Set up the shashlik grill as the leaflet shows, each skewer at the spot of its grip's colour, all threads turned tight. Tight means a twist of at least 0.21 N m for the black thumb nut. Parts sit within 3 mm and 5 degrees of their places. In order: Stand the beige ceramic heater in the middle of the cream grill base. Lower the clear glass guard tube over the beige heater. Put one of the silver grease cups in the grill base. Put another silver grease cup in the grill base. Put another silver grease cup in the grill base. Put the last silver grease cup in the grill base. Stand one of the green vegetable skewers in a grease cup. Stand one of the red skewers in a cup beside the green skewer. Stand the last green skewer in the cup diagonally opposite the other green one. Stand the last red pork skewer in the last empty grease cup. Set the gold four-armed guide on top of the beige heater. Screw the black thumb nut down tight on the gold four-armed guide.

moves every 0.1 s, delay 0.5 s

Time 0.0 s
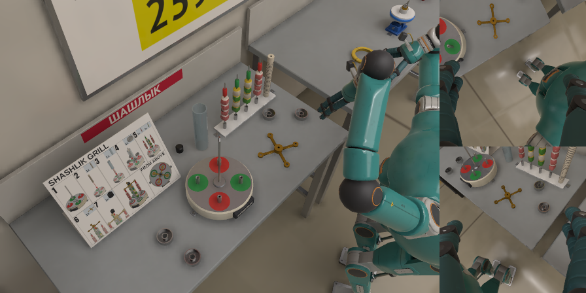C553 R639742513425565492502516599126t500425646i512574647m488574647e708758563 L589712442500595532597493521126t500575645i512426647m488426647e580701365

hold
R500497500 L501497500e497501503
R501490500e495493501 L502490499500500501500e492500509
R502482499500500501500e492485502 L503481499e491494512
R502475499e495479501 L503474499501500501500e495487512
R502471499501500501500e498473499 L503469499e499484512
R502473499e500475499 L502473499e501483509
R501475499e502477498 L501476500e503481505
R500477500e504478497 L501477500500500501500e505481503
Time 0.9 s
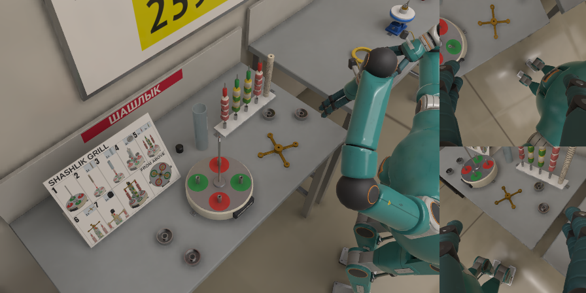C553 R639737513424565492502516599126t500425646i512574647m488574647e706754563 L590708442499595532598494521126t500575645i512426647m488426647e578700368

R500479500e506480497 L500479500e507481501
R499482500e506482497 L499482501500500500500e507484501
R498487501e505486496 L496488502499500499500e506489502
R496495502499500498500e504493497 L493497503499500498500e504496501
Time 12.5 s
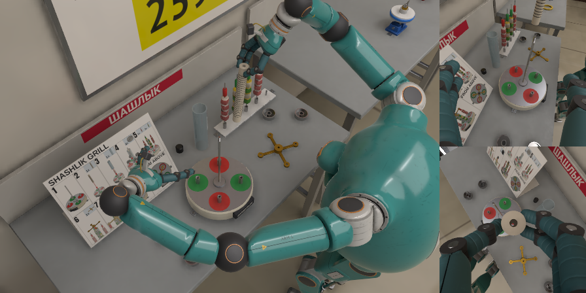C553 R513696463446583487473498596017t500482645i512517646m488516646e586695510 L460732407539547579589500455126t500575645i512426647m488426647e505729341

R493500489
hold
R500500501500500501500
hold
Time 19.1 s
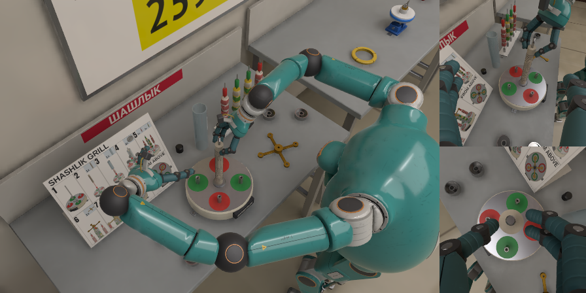C553 R499763445451586488473498596035t500473646i512525646m488525647e574728508 L461732407539547579589500455126t500575645i512426647m488426647e505729340

R506490502t500494499i500506500m500506500
R512479505t500485499i500515500m500514500
R516471509500501501500t500478500i500522500m500522500
R517472515t500482500i500518500
R513479529
R506489542499501501500i500505500
R498500550498501502500
R491508552499500502500m500501500
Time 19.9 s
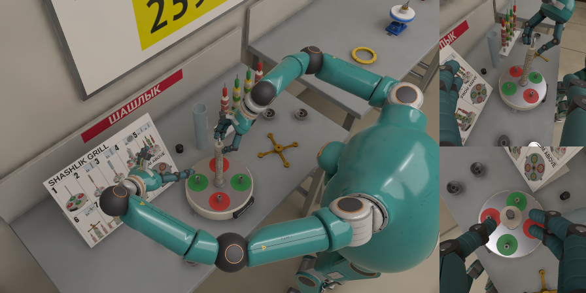C553 R502757447451586488473498596052t500464645i512534647m488534647e576724511 L460732407539547579589500455126t500575645i512426647m488426647e505729340

R485514551499500503500
R482517547499500503500
R479522545499500504500
R478524543498500504500
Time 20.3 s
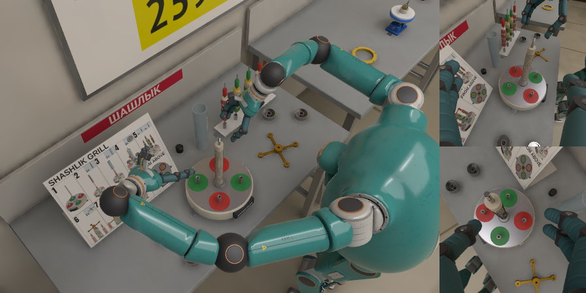C553 R507749460449585488475498597080t500450645i512548647m488548647e585724522 L460732407539547579590500455126t500575645i512426647m488426647e505730340

R478526541498500504500
R480524537499500505500
R485520529499499504500
R491513520
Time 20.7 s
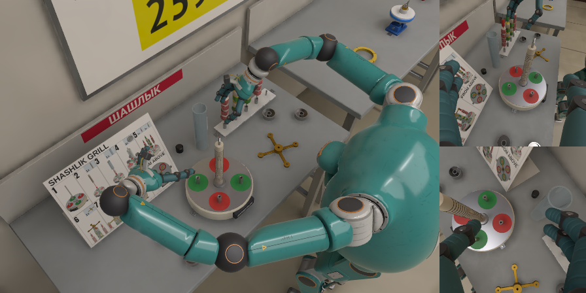C553 R500755482445583487474499597081t500450645i512549647m488548647e592731529 L461732407539547579590500455126t500575645i512426647m488426647e505729340

R496507510500500501500
hold
hold
hold
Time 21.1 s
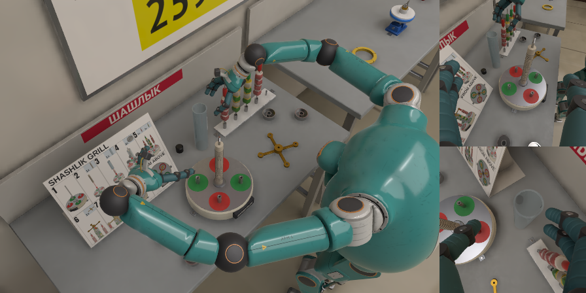C553 R491766499440579484474500597081t500450645i512549647m488548647e595738531 L460732407539547579590500455126t500575645i512426647m488426647e505730340

R494508497t500505500i500495500m500496500
R488517495
R484522493499500500500t500501500i500500499m500500499
R483521494t500505500i500497500m500496500
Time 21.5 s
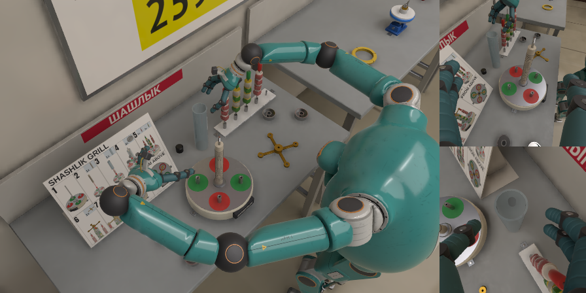C553 R489769503439578484474500596081t500450645i512549647m488548647e595739531 L461732407539547579590500455126t500575645i512426647m488426647e505729340

R486519496t500501500i500499500m500498500
R489515497t500504500i500494500m500495500
R494508498t500499500i500499500m500499500
hold
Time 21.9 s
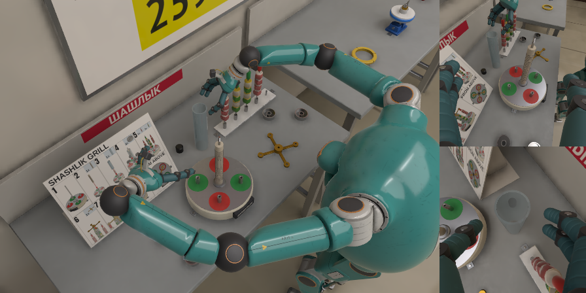C553 R486773501440578484474500596074t500454645i512545647m488546647e592742528 L461732407539547579590500455126t500575645i512426647m488426647e505730340

Rm500501500
Rm500501500
Rt500504500i500496500m500496500
Rt500505500i500495500m500495500
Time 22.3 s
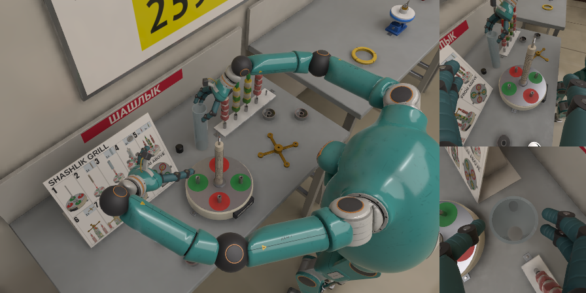C553 R480781499439578483474500596069t500456646i512543647m488543646e588745524 L461732407539547579589500455126t500575645i512426647m488426647e505730340

Rt500505500i500495500m500495500
Rt500505500i500495500m500495500
Rt500505500i500495500m500495500
Rt500505500i500495500m500495500
Rt500505500i500495500m500495500
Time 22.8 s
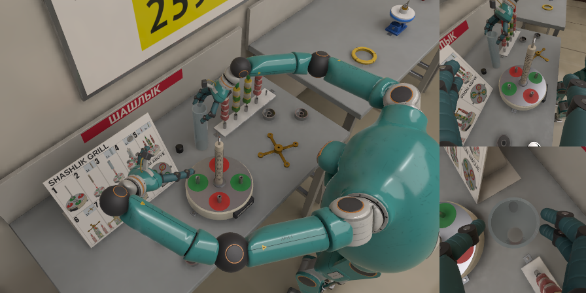C553 R480781499439578483474500596066t500458646i512541647m488541646e588745524 L460732407539547579590500455126t500575645i512426647m488426647e505729340

Rt500505500i500495500m500495500
Rt500501500i500499500m500499500
Rt500507498i500495499m500495499
Rt500514497i500490498m500490498
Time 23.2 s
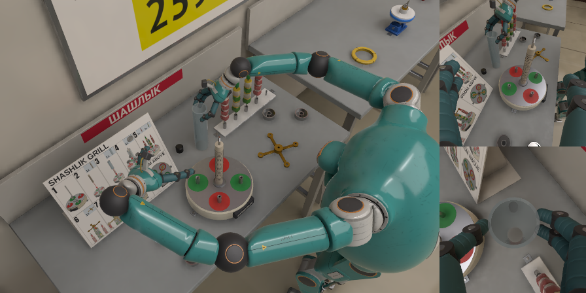C553 R480781499439578483474500596055t500463646i512535647m488536647e588745524 L460732407539547579590500455126t500575645i512426647m488426647e505730340

Rt500517495i500487497m500487497
Rt500516496
Rt500517496i500486497m500486497
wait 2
R500487499
R501474498
R504459492
R507452486
R509449483
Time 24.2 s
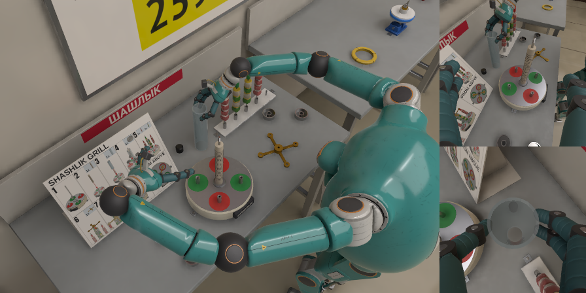C553 R480781499439578483474500596049t500467645i512533646m488534646e588745524 L460732407539547579589500455126t500575645i512426647m488426647e505729340

R509449482
R509450480
R510449479
R511450479
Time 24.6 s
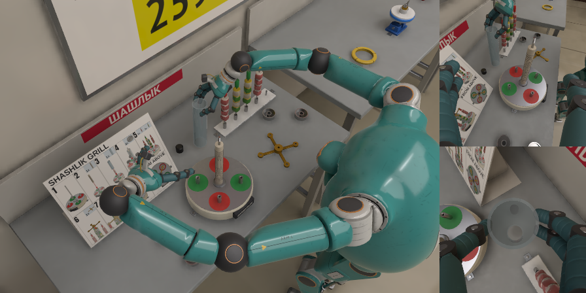C553 R481769497439578483474500596049t500467645i512533646m488534646e587737525 L460732407539547579589500455126t500575645i512426647m488426647e505729340

R510450479
R510451478
R510452477501500500500
R511452476
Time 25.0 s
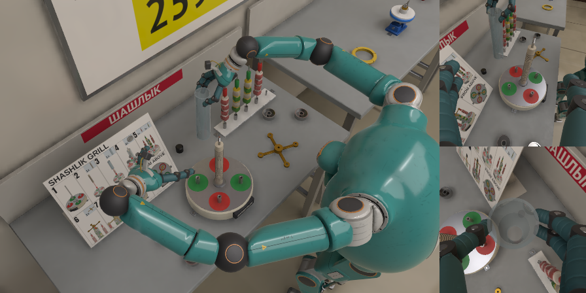C553 R485747489439578483474500596049t500467645i512533646m488534646e586725523 L460732407539547579589500455126t500575645i512426647m488426647e505729340

R511452476
R511453475
R510454473
R511456470500500499500
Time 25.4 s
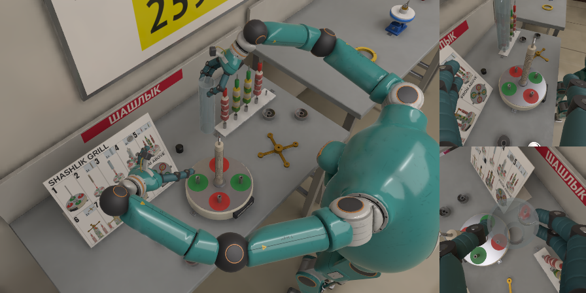C553 R490723478439578484474500596049t500467645i512533646m488534646e584712518 L460732407539547579589500455126t500575645i512426647m488426647e505730340

R511461466
R510472460
R508486459
R505497466
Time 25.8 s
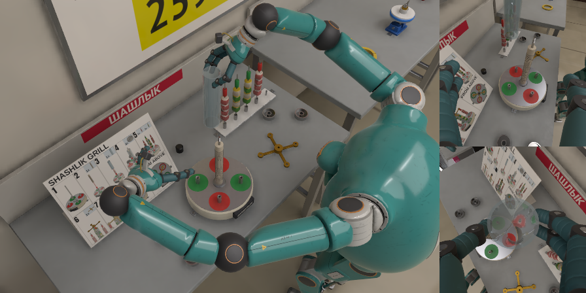C553 R494705469439578484474500596049t500467645i512533646m488534646e582699509 L460732407539547579589500455126t500575645i512426647m488426647e505729340

R502503476
R501503489
R501501497e497504499
hold
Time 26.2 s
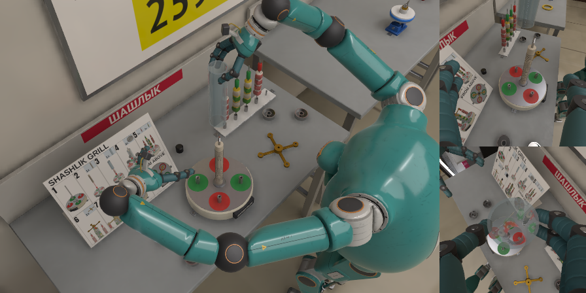C553 R498691453440578484474500596049t500467645i512533646m488534646e581689497 L461732407539547579589500455126t500575645i512426647m488426647e505729341

hold
R500509500
R501521500
R500530502
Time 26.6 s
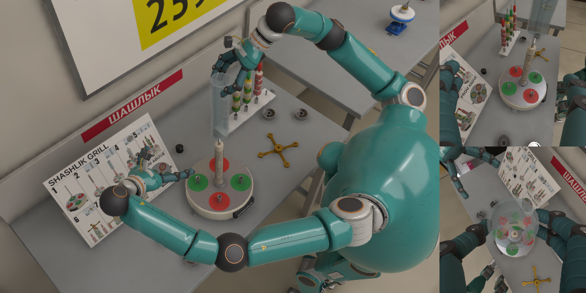C553 R499692445440578484474500597049t500467645i512533646m488534646e579690494 L460732407539547579589500455126t500575645i512426647m488426647e505730340

R500531501
R500535500
R500538500
R500543501
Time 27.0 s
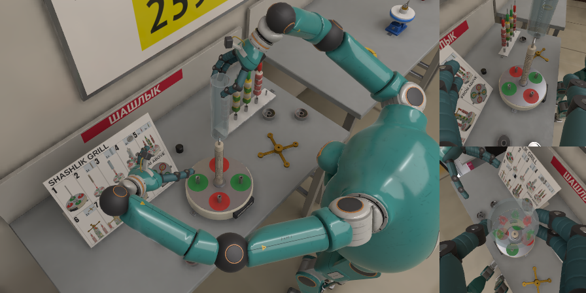C553 R499695445440578484474500596049t500467645i512533646m488534646e578693497 L461732407539547579590500455126t500575645i512426647m488426647e505730340

R500546501
R500549500
R500549500
R500549500
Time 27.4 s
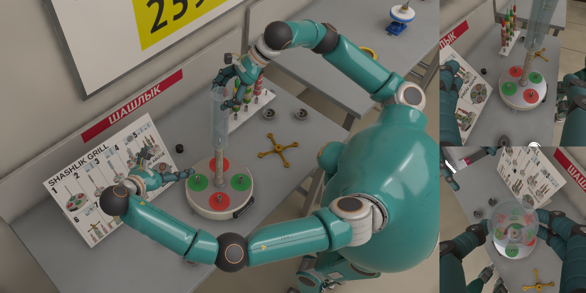C553 R499710445440578484474500596049t500467645i512533646m488534646e577701503 L460732407539547579589500455126t500575645i512426647m488426647e505730340

R500548500
R500547500
R500546501
R500536500
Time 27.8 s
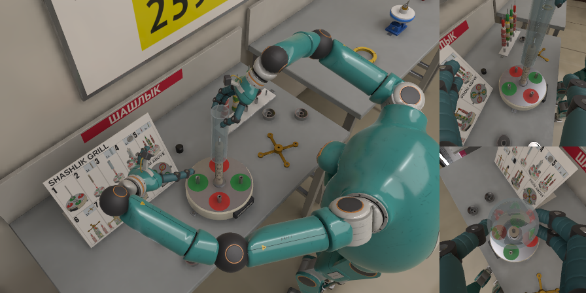C553 R499730445440578484474500596049t500467645i512533646m488534646e577713509 L460732407539547579590500455126t500575645i512426647m488426647e505730340

R500524500
R501512500
hold
hold
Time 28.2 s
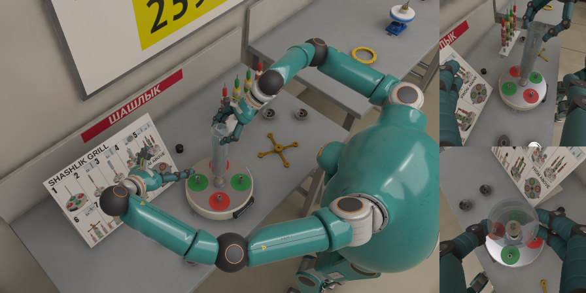C553 R499751445440578484474500596049t500467645i512533646m488534646e577725513 L460732407539547579590500455126t500575645i512426647m488426647e505730340

R500499500
hold
R500501500
R501504500
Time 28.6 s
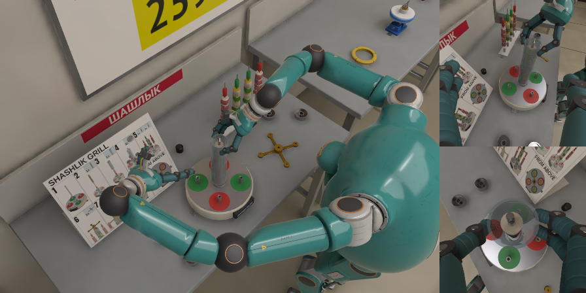C553 R499760445440578484474500596049t500467645i512533646m488534646e577729514 L460732407539547579589500455126t500575645i512426647m488426647e505730340

R501505499
R501504499500500501500
R501504499
R501505500
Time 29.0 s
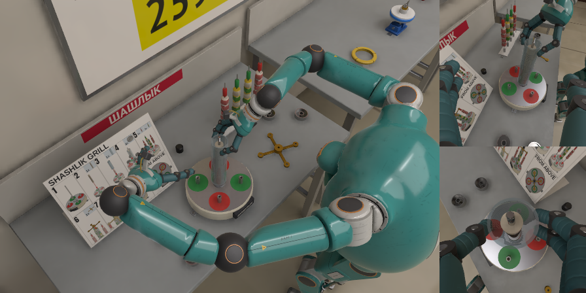C553 R499760445440579484474500596049t500467645i512533646m488534646e577729513 L460732407539547579590500455126t500575645i512426647m488426647e505730340

R500505500
R500504500
R499504500
R499504500
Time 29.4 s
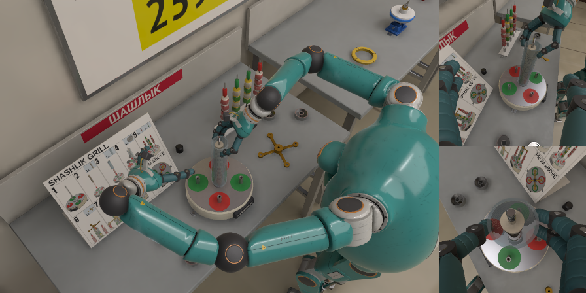C553 R499763445440578484474500596049t500467645i512533646m488534646e577730514 L460732407539547579589500455126t500575645i512426647m488426647e505730340

hold
hold
R500501500t500512497i500490498m500489498
Rt500504500i500496500m500496500
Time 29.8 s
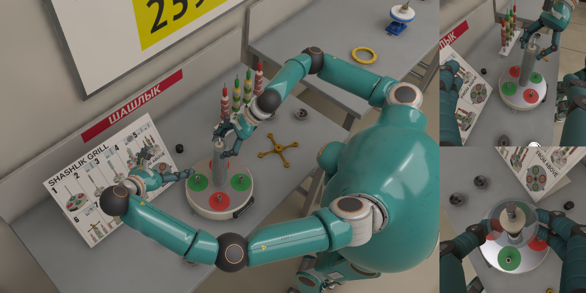C553 R499765445440578484474500596049t500467645i512533646m488534646e577732514 L460732407539547579589500455126t500575645i512426647m488426647e505730340

Rt500499500i500501500m500501500
Rt500498500i500502500m500502500
Rt500497500i500503500m500503500
Rt500496500i500504500m500504500
Rt500495500i500505500m500505500
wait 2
